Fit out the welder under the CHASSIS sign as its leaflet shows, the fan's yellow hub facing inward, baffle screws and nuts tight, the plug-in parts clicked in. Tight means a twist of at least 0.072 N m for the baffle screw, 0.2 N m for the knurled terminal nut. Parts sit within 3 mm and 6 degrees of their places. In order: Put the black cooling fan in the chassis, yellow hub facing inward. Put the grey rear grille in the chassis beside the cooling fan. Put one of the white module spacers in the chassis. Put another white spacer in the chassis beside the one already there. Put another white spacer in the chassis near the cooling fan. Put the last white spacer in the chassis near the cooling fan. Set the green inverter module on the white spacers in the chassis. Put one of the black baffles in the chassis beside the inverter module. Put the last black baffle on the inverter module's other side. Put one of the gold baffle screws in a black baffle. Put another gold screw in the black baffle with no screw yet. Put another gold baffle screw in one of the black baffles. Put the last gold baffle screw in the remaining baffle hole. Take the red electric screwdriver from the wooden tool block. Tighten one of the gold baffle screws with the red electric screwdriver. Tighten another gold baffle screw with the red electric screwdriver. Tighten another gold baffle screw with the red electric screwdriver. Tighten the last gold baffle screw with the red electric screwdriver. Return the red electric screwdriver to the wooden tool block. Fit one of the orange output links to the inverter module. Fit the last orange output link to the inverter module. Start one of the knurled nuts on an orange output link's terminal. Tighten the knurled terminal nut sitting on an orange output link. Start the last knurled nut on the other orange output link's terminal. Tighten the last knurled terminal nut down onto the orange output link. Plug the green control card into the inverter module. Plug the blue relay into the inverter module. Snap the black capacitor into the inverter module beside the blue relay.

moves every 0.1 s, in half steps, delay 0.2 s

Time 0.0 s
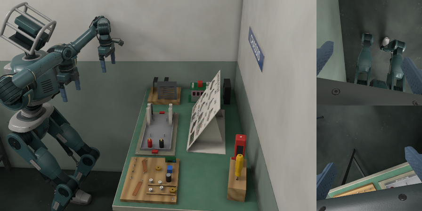C531 R387679587500600501530499595110e347635525 L424674658500600501471501404110e407633729

hold
R500496500 L500496500
R500484500e500484500 L500484500e500484500
R500468500e500466500 L500468500e500466500
R500456500e500456500 L500456500e500456500
R500448500e499454502 L500446500e499454498
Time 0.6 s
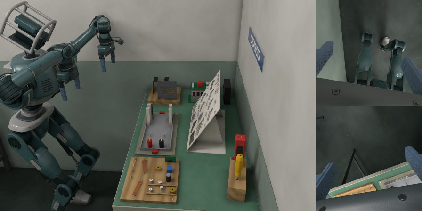C531 R388675587500600501530499595110e347632525 L424670658500600501471501404110e407629729

R500452500e499458502 L500452500e501458498
R500454500e500458500 L500456500e500458500
R500460500e500460500 L500462500e500460500
R500462500e500460500 L500462500e500460500
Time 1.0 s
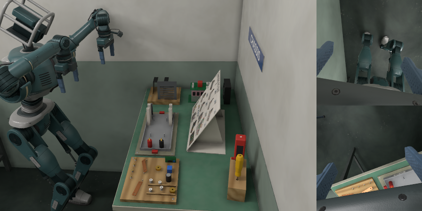C531 R387664587500600501530499595110e347622525 L424660658500600501471501404110e406620729

R500462500e500460500 L500460500e500460500
R500460500e500460500 L500460500e500460500
R500462500e500462500 L500462500e500460500
R500470500e501464498 L500470500e501464502
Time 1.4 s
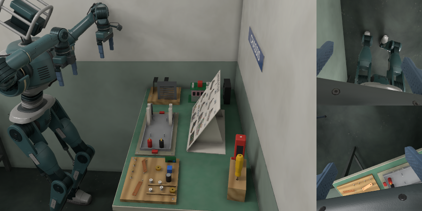C531 R388656587500600501530499595110e347613525 L424651658500600501471501404110e406611729

R500484500e501476498 L500484500e501476502
hold
hold
hold
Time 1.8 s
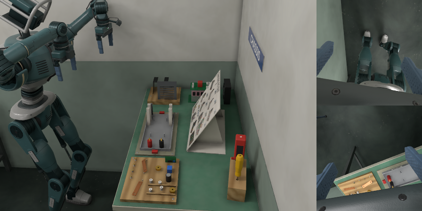C531 R387652587500600501530499595110e347608525 L424647658500600501471501404110e407606729

hold
L497498476
L496500449
L495500424
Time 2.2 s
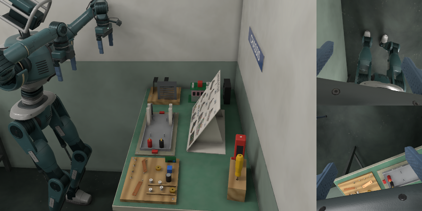C531 R387652587500600501530499595110e347608525 L424647656500600501471501404110e407606728

L496500413e519476422
L495500426e512480431
L495500444e507488448
L498500470
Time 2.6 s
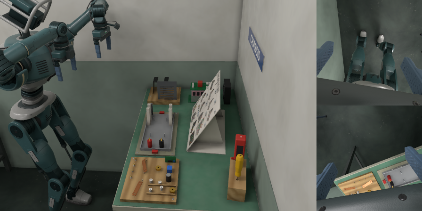C531 R387652587500600501530499595110e347608525 L423647639500600501471501404110e411601713

hold
hold
hold
L500500500
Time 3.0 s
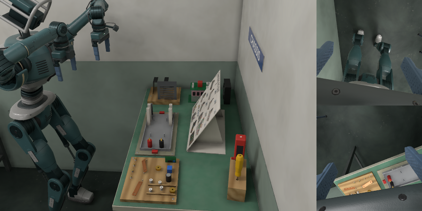C531 R387652587500600501530499595110e347608525 L422647636500600501471501404110e411601709

B505503495
B514507486
B525513476
B534517467
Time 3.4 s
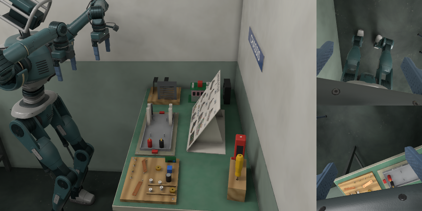C531 R388651586500600501532499595110e347608525 L424647634501600501469501405110e415601708

B543521459
B549524453
B554526448
B557528445
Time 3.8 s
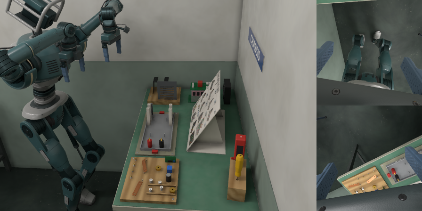C531 R401652581500600501543499590110e353608525 L442647625501600501458501409110e442601699

B560528442
B559528443
B557527445
B554526448
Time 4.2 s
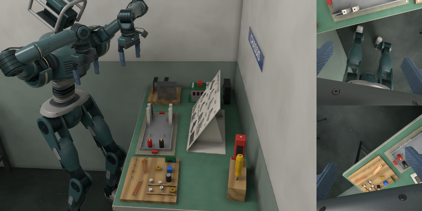C531 R418652571500600501558499582110e360608524 L466647607501600501443501418110e477601681

B548523453
B541520460
B533516468
B524512477
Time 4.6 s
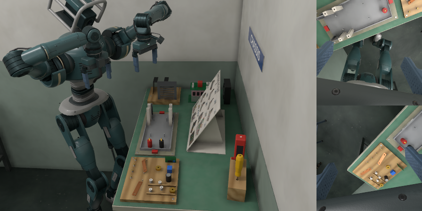C531 R430652561500600501569499573110e366608523 L483647589500600501432501427110e505601661

B513507487
hold
hold
hold
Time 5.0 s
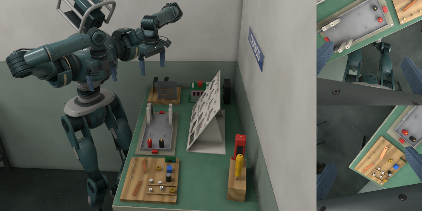C531 R434652557500600501572499569110e368608522 L488647583501600501428501430110e513601653

hold
hold
hold
hold
